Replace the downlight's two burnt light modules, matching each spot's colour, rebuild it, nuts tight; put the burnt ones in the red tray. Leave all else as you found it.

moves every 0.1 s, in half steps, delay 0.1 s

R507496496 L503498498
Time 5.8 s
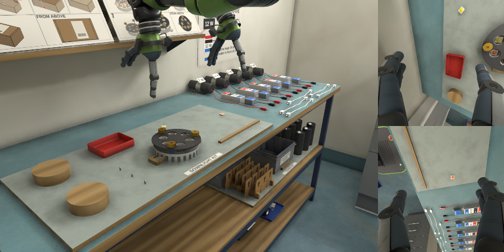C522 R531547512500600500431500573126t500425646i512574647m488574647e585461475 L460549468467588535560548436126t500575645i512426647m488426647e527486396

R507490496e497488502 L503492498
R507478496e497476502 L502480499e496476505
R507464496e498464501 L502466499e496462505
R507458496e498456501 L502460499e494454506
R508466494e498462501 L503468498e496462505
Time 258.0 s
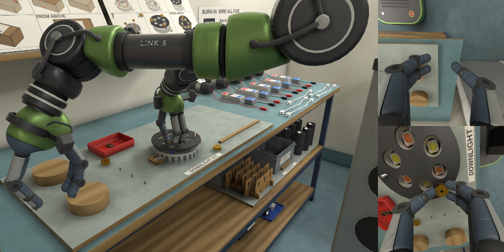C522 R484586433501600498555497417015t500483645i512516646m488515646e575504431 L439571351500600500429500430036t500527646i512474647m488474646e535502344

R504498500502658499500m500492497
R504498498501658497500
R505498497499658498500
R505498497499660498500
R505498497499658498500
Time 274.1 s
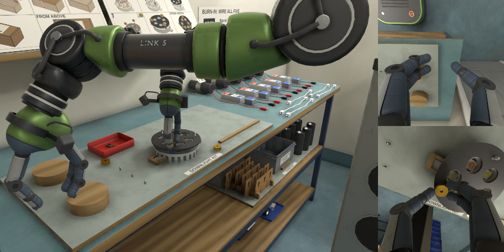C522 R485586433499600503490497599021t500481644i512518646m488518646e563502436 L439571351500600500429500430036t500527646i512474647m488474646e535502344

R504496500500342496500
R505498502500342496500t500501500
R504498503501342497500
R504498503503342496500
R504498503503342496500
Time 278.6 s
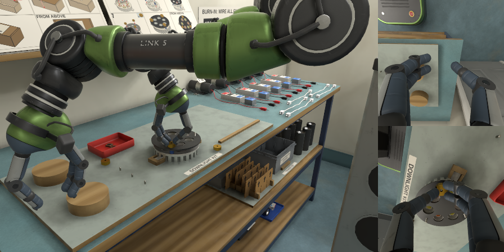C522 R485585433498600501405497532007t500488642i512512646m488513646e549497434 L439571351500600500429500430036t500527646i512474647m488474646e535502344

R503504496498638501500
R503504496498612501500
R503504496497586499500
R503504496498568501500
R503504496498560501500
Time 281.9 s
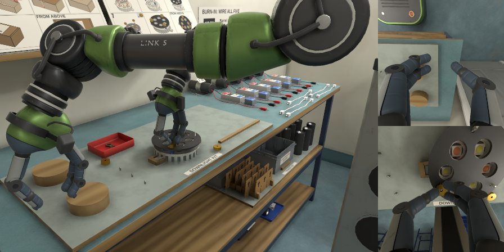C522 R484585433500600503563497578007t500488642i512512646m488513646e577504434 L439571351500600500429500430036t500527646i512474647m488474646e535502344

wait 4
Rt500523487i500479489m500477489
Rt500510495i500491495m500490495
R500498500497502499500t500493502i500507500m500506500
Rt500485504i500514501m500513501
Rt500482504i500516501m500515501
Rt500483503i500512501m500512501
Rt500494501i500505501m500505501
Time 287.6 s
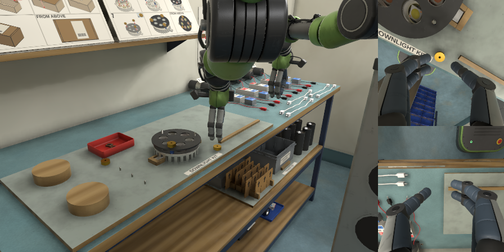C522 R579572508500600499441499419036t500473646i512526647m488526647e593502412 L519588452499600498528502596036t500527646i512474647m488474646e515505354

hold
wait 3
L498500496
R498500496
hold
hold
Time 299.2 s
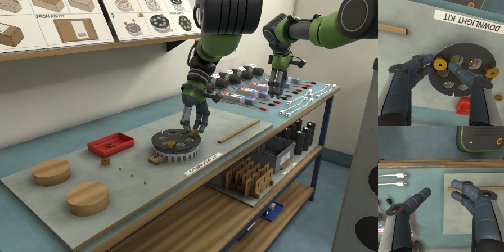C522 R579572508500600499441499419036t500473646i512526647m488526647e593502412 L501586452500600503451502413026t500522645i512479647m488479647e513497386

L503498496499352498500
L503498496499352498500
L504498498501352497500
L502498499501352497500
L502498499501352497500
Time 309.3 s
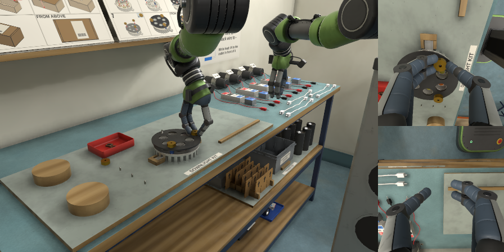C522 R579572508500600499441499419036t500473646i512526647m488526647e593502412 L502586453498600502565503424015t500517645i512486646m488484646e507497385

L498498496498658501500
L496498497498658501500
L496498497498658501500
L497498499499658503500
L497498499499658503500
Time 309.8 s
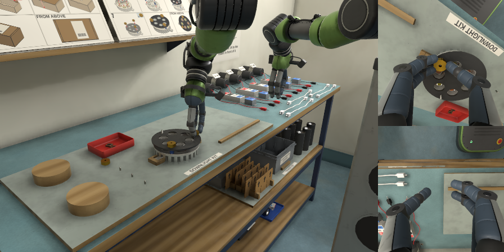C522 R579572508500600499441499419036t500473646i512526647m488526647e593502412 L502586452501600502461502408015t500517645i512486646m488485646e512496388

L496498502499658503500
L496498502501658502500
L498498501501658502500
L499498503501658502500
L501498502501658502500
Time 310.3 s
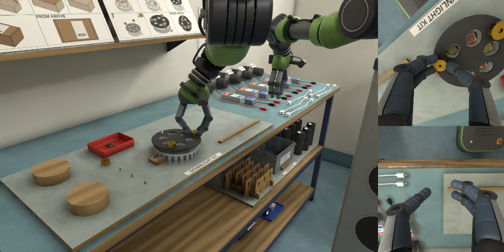C522 R579572508500600499441499419036t500473646i512526647m488526647e593502412 L501586453503600499400503494015t500517645i512486646m488485646e515501374

L501498502503652501500
L503498501503646501500
L501496502503618501500t500494498i500504498m500505498
L501494502504574503500t500499500i500500501m500500501
L503494501503512501500t500502500i500498500m500499500
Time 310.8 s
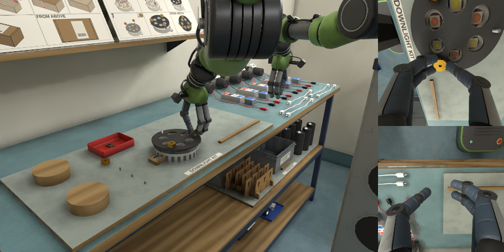C522 R579572508500600499441499419036t500473646i512526647m488526647e593502412 L501586453501600497440503580016t500517645i512485646m488484646e515504359

L502496499503450501500t500503500i500498500m500498500
L501498497502402499500t500503500i500498499m500498499
L498500496502370499500t500502500
L498500496500352500500t500501500
L498498496499344503500t500499500i500499500m500499500
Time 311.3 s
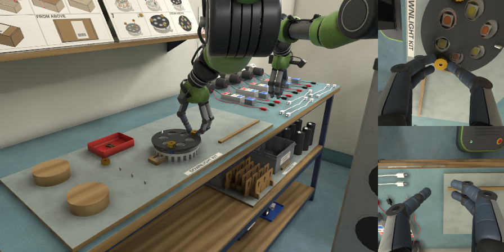C522 R579572508500600499441499419036t500473646i512526647m488526647e593502412 L501585453503600499412503547022t500521645i512482646m488481646e515504361

L498498496499340503500t500499500i500498500m500499500
L499498494499340503500t500501500i500497500m500499500
L499498494498340501500m500499500
L501496493496340500500
L501496493496340500500
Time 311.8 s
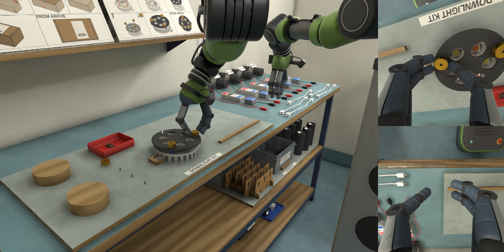C522 R579572508500600499441499419036t500473646i512526647m488526647e593502412 L501586453502600503419503442025t500522645i512480646m488480646e515500379

L501496493496340500500
L501498493497340499500t500499500
L502498495497340499500
L502498495498340496500
L503496496498342496500
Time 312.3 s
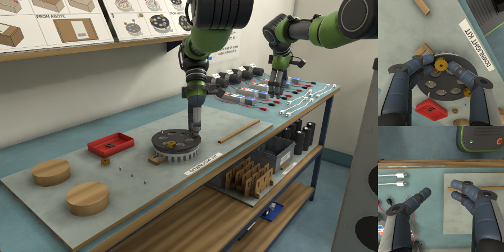C522 R579572508500600499441499419036t500473646i512526647m488526647e593502412 L502585453498600503516503401025t500521645i512479646m488480646e510496389

L503498496498342496500
L503498496499342498500
L503498496501342497500t500501500
L501498497502342499500
L501498497502342499500
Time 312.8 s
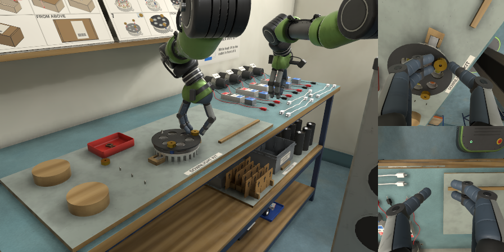C522 R579572508500600499441499419036t500473646i512526647m488526647e593502412 L502585453497600500596503471025t500521645i512479646m488480646e507499381

L499498498502340499500
L502500499504342498500
L500500500504344500500
L499500498504348500500t500497500i500504500m500504500
L500500500504362500500t500496500m500505500
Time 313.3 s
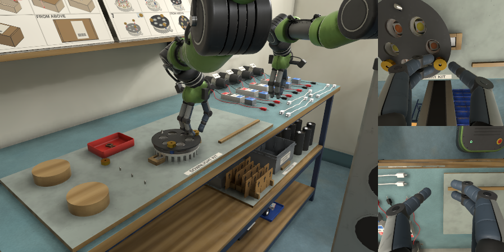C522 R579572508500600499441499419036t500473646i512526647m488526647e593502412 L502585453499600497561504579025t500522645i512479646m488480646e512504361

L500500500505374502500i500504500
L499498503504394503500t500501500i500505500m500505500
L501498502504428503500
Lt500496499i500502499m500503499
L500498500503486501500t500490497i500506497m500507497
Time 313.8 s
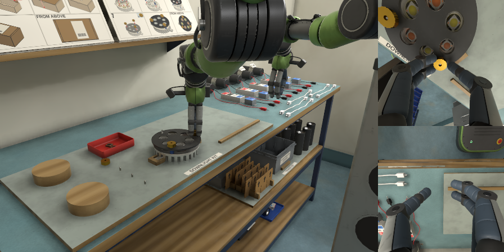C522 R579572508500600499441499419036t500473646i512526647m488526647e593502412 L501586453500600497500503600020t500521645i512484647m488483647e514505355

Lt500486495i500508496m500510495
Lt500489496i500509497m500510496
Lt500493498i500506498m500508497
Lt500494498
L501498497500520500500
L503498496500554500500t500492498i500507498m500509497
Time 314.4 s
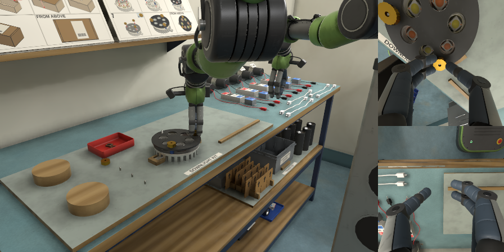C522 R579572508500600499441499419036t500473646i512526647m488526647e593502412 L501586453500600498496502600016t500517644i512484646m488484646e514505355

L504498498500584500500t500494498i500506498m500508498
L503500496500612500500t500493498
L504498498500630500500m500507498
L504498498500644500500
L504498498499652498500t500491497i500507498
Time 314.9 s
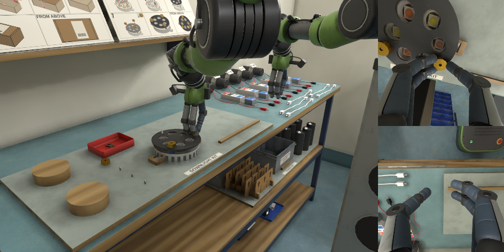C522 R579572508500600499441499419036t500473646i512526647m488526647e593502412 L502586453498600498558503581016t500518645i512485646m488485647e513504359

L503498496499658498500t500490496i500508497m500508497
L503498496499660498500t500489496i500509497m500509497
L500498496499660498500
L500498496499658498500
L500498496497658499500
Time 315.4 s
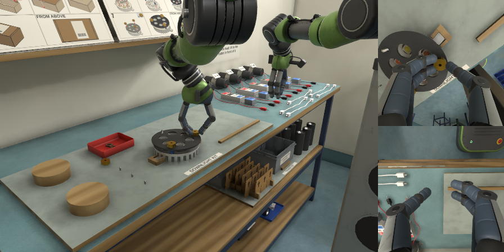C522 R579572508500600499441499419036t500473646i512526647m488526647e593502412 L502586453497600501599503485015t500517644i512485646m488485647e508501374

L500498496496658500500
L498498496496658502500
L498498496496658502500
L499498498498658501500
L499498498499660503500
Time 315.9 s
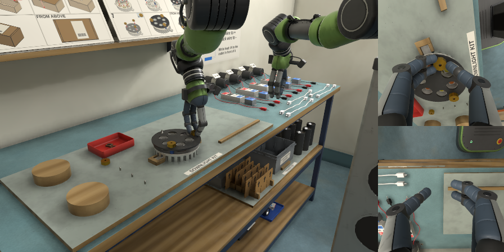C522 R579572508500600499441499419036t500473646i512526647m488526647e593502412 L502586452500600503531503405015t500517644i512485646m488485647e508496388

L499498498499660503500
L497498499500660504500
L497498499500660504500
L498498501500660504500
L498498501500660504500
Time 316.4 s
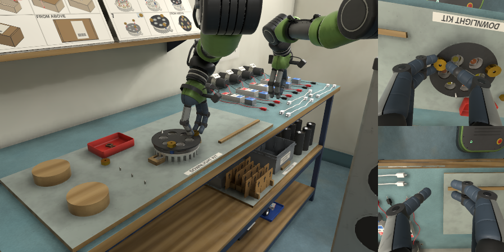C522 R579572508500600499441499419036t500473646i512526647m488526647e593502412 L501586452503600502429503429015t500517645i512485646m488485647e514498385

L500498500502660504500
L500498500502660504500
L500498500502662504500
L500498500504658503500
L502498499504650503500
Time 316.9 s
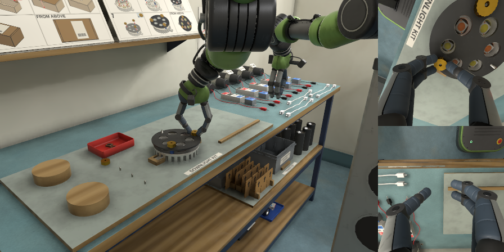C522 R579572508500600499441499419036t500473646i512526647m488526647e593502412 L501586453503600498405503532015t500518645i512485646m488485647e515503368

L500498500505628502500t500493497i500505498m500505498
L500496500505584502500t500499500i500501500m500501500
Lt500501500i500499500m500499500
Lt500502500i500497500m500497500
Lt500503500i500497500m500497500
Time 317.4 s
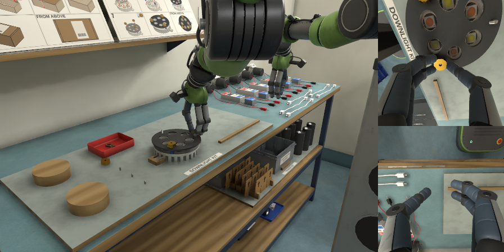C522 R579572508500600499441499419036t500473646i512526647m488526647e593502412 L501586453501600498447502585018t500519645i512484647m488484647e514504357

hold
Lt500501500
Lt500499500
L501498497500486500500
L501500497500448500500
L501500497500408500500m500500499
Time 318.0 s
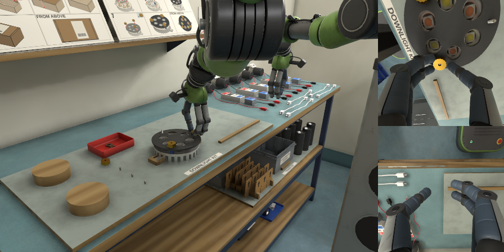C522 R579572508500600499441499419036t500473646i512526647m488526647e593502412 L501585453501600498446502584022t500520645i512481647m488481647e514505357

L499500498500374500500i500499500m500498499
L499498498501356502500
L499496498501346502500m500498500
L498496496499344503500t500501500
L500496496499342503500i500499500
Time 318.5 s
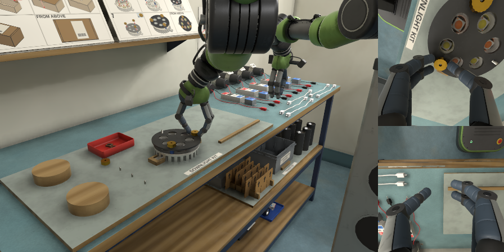C522 R579572508500600499441499419036t500473646i512526647m488526647e593502412 L501586453503600500402503519023t500520645i512480647m488480646e515503367

L500498496498342501500
L502498495498342501500
L502498495497342499500t500501500
L502496495497342499500
L503496496499342498500
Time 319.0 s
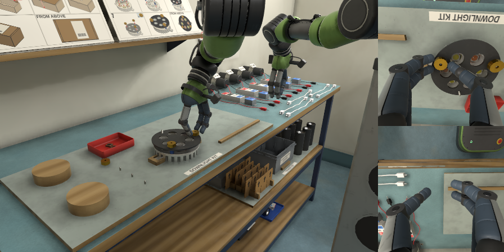C522 R579572508500600499441499419036t500473646i512526647m488526647e593502412 L501586453500600503448502415025t500521645i512480647m488479646e513497387

L503498496499340498500
L503498496500340496500
L504498498500340496500
L504498498501342497500
L504498498501342497500
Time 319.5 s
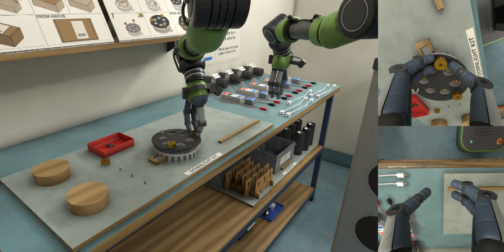C522 R579572508500600499441499419036t500473646i512526647m488526647e593502412 L502586453498600502544503410025t500522645i512480647m488479646e508496388

L504498498501342497500
L502498499503342496500
L502498499504340498500
L500498500504340498500
L500498500504340498500
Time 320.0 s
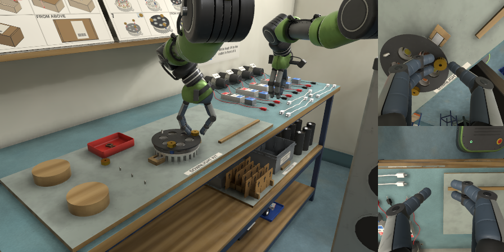C522 R579572508500600499441499419036t500473646i512526647m488526647e593502412 L502586453497600499600503499026t500522645i512480647m488479646e508501375

L500498500504344500500
L500500500504346500500t500499500i500503500m500502500
L499500503505358502500t500496500i500505500m500504500
L499498503505372502500
L499498503505388502500t500499500i500505500m500504500
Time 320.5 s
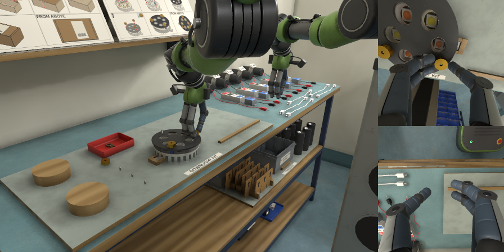C522 R579572508500600499441499419036t500473646i512526647m488526647e593502412 L502586453499600496539504592022t500521645i512482647m488482646e513504357

L501496502505420502500t500502500i500504500m500504500
L501498502t500498499i500502499m500501499
L501498502503482501500t500493498i500505498m500505498
Lt500487496i500508497m500509497
Lt500488496i500509497m500510497
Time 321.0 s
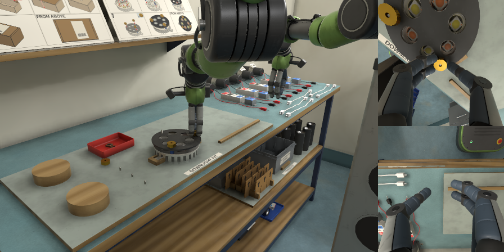C522 R579572508500600499441499419036t500473646i512526647m488526647e593502412 L501586453500600498497502600018t500519645i512485647m488483646e514505355

Li500510496m500511496
hold
L504498498500516500500t500483492i500516493m500517493
L504498498500548500500t500473485i500524488m500526488
L504498498500580500500t500471484i500525488m500526488
L504498498500610500500t500477489i500521490m500521491
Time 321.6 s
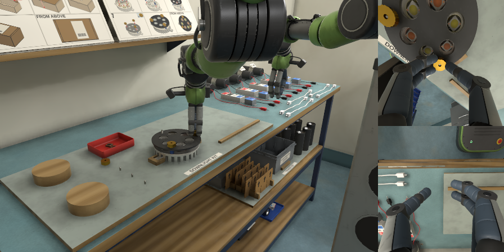C522 R579572508500600499441499419036t500473646i512526647m488526647e593502412 L501586453499600498510502600013t500515643i512485646m488484646e514505356

L503500496500628500500t500479490i500522490
L504504498499640498500t500481490i500521490m500520491
L504504498499644498500t500477487i500523489m500522490
L504504498499646498500t500476486i500524488m500523489
L503504496499646498500
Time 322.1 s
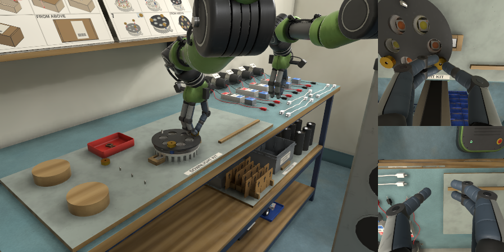C522 R579572508500600499441499419036t500473646i512526647m488526647e593502412 L502585453497600499578503563006t500511641i512488645m488487645e511504363

L503504496499646498500
L503504496497644499500
L501504497497644499500
L501504497497646499500
L500504496497646499500
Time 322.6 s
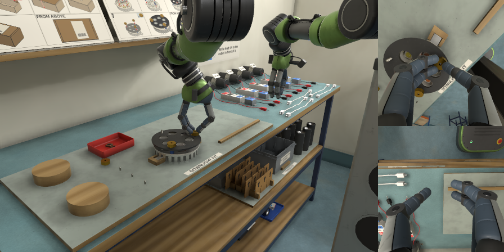C522 R579572508500600499441499419036t500473646i512526647m488526647e593502412 L502585453497600501594503467006t500511641i512488645m488487645e507500379

L500504496497646499500
L500504496498644501500
L500504496498646501500
L498504496499646503500
L498504496499646503500
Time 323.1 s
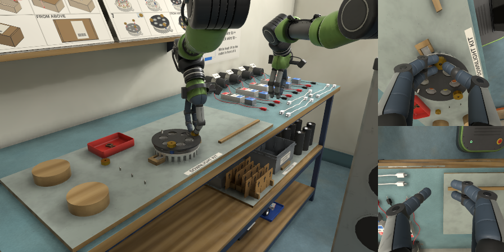C522 R579572508500600499441499419036t500473646i512526647m488526647e593502412 L502585452500600503522503403006t500511642i512488645m488487645e509496389

L499504498499646503500
L499504498499644503500
L497504499499624503500
L499504498499596503500
L499504498501574502500
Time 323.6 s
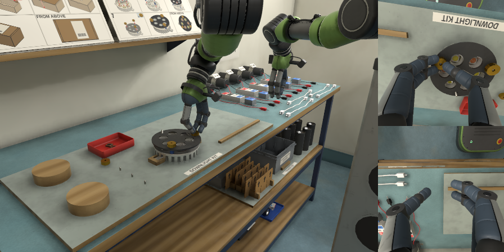C522 R579572508500600499441499419036t500473646i512526647m488526647e593502412 L501585453502600501431502428007t500511642i512488645m488488645e514498384

L497504499501562502500
L497504499501558502500
L497504499501556502500
L497504499501548502500
L497504499501536502500
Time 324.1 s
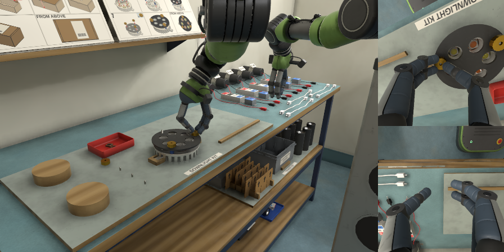C522 R579572508500600499441499419036t500473646i512526647m488526647e593502412 L501585453502600500406501466007t500511642i512488645m488488645e515501377

L497504499501526502500
L497504499502522499500
L497504499502520499500
L497504499500520500500
L497504499501520502500
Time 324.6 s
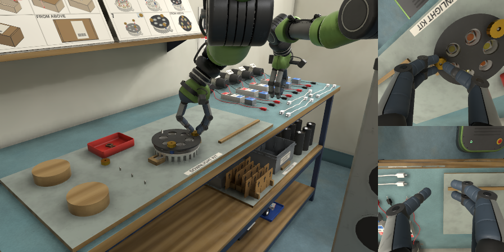C522 R579572508500600499441499419036t500473646i512526647m488526647e593502412 L501585453502600500401502486007t500511642i512488646m488487645e516502373

L497504499501520502500
L497504499501520502500
L499500498500496500500
hold
hold
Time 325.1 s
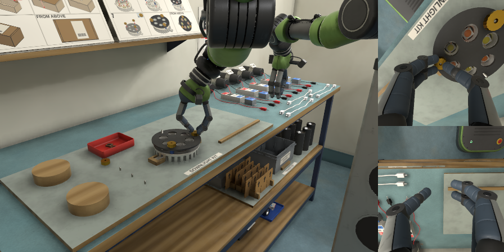C522 R579572508500600499441499419036t500473646i512526647m488526647e593502412 L501585453501600500400501496007t500511642i512488646m488488645e516502372

hold
hold
Lt500476486i500523488m500522489
Lt500487493i500512494m500512494
L499498498t500504501i500496499m500496499
